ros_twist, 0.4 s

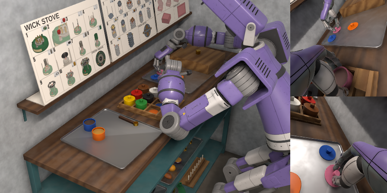R 626 -283 27, 0 0 -100, 71 71 0, 11, tips 15 32 124, 24 59 125, 7 58 125, -10 40 66. L 472 -25 42, 0 0 -100, -68 73 0, 53, tips 15 -13 124, 24 -80 126, 7 -81 126, -10 -43 56. Base. Camera -150 1377 924, 40 -76 -51, -88 -47 1

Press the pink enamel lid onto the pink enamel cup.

right_twist: {linear: {x: -0.012, y: 0.021, z: 0.049}, angular: {x: 0.00, y: 0.00, z: 0.00}}
right_gripper: {position: 0.000}
right_thumb: {thumb_x: 0.003, thumb_y: 0.024, thumb_z: -0.009}
right_index: {index_x: -0.002, index_y: -0.011, index_z: -0.004}
right_middle: {middle_x: -0.002, middle_y: -0.007, middle_z: -0.005}
right_ring: {ring_x: 0.000, ring_y: 0.000, ring_z: -0.008}
left_twist: {linear: {x: 0.036, y: 0.067, z: 0.092}, angular: {x: 0.00, y: 0.00, z: 0.18}}
left_gripper: {position: 0.063}
left_thumb: {thumb_x: 0.000, thumb_y: 0.011, thumb_z: 0.000}
left_index: {index_x: 0.000, index_y: -0.012, index_z: 0.000}
left_middle: {middle_x: 0.000, middle_y: -0.009, middle_z: 0.000}
left_ring: {ring_x: 0.001, ring_y: 0.002, ring_z: 0.015}
cmd_vel: {linear: {x: 0.000, y: 0.000}, angular: {z: 0.000}}
